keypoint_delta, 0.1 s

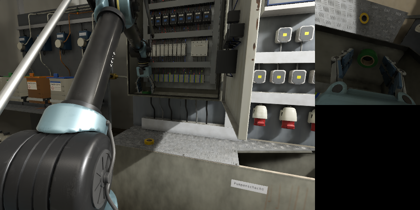R -74 120 1183, 9 97 23, -93 0 36, 88. Camera 973, 0 18 98, 100 -1 0

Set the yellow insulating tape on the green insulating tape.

R499494497500500500500500500
